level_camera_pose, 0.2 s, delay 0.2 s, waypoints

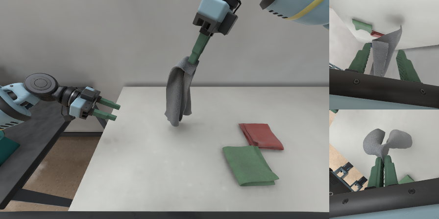R 84 128 329, -30 95 1, 54 17 83, 4. L -190 314 293, 84 54 2, -7 8 99, 50. Base. Head 0 46. Camera 1320, 0 72 70, 100 0 0
R521532332470595501554517583004 L453578323584554502493508599050 B500500500 E500500

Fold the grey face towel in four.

R522527331467594500542515590003 L455578323588547502495506600050
